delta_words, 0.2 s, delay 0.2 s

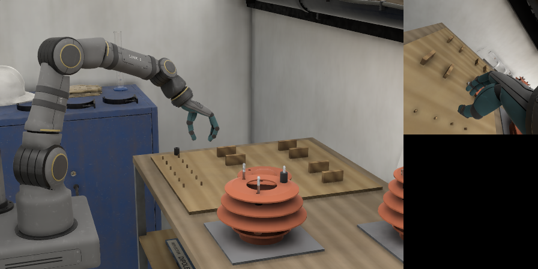R -6 508 1703, 0 100 0, 100 0 0, 32, tips 13 17 104, 20 62 106, 5 62 106. Base. Camera 628, 0 28 96, 100 1 0

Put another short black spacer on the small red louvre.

R left 51 down 21 away 109 ccw 4 open 1t500500500i500501500m500500500 B500500500
